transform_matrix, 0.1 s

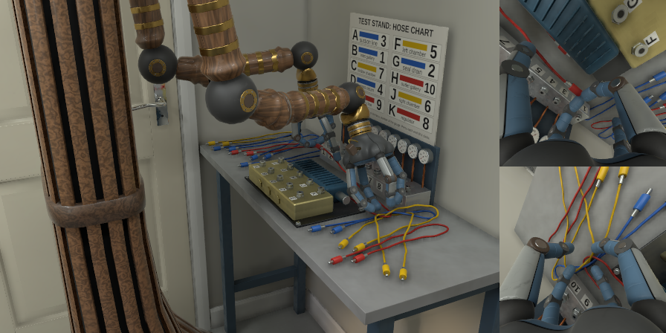R 564 -233 892, 6 -53 -85, 12 85 -52, 56, tips 0 -36 179, 36 0 179, -1 39 180, -36 0 179. L 566 114 932, 15 -3 -99, -99 -4 -15, 0, tips 0 9 161, 116 0 177, 0 -10 164, -116 0 176. Camera -202 -1204 1485, 35 86 -38, 92 -39 -3
right matrix: -0.991 0.117 0.061 0.564 0.068 0.848 -0.525 -0.233 -0.113 -0.517 -0.849 0.892; gripper: 0.056; thumb: 0.000 -0.036 0.179; index: 0.036 0.000 0.179; middle: -0.001 0.039 0.180; ring: -0.036 0.000 0.179
left matrix: 0.031 -0.988 0.150 0.566 -0.999 -0.036 -0.027 0.114 0.032 -0.149 -0.988 0.932; gripper: 0.000; thumb: 0.000 0.009 0.161; index: 0.116 0.000 0.177; middle: 0.000 -0.010 0.164; ring: -0.116 0.000 0.176

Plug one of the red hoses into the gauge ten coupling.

right matrix: -0.992 0.116 0.059 0.558 0.067 0.848 -0.526 -0.232 -0.111 -0.517 -0.849 0.920; gripper: 0.053; thumb: 0.000 -0.036 0.178; middle: 0.000 0.037 0.179
left matrix: 0.006 -0.992 0.127 0.556 -0.996 -0.017 -0.090 0.093 0.091 -0.126 -0.988 0.966; thumb: 0.000 -0.006 0.147; middle: 0.000 0.019 0.135
